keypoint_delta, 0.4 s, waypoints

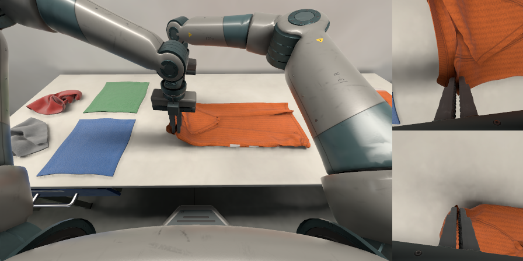R -77 402 537, -8 100 0, 100 8 0, 5. L -77 401 317, -8 100 0, 100 8 0, 7. Base. Head 0 52. Camera 1289, 0 79 61, 100 0 0

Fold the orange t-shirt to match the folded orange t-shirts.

R546441500477495501485501501 L546441499485501500477495500 B500500500
